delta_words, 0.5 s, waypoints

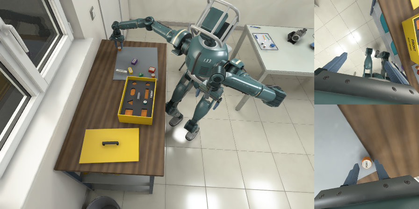R -314 1059 1398, 0 100 0, -95 0 31, 45. L 306 784 582, 0 100 0, -71 0 71, 110. Base. Camera 1107, 3 82 57, 100 -4 0

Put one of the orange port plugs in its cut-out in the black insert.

R left 1 down 13 close 7 L right 0 B500500500
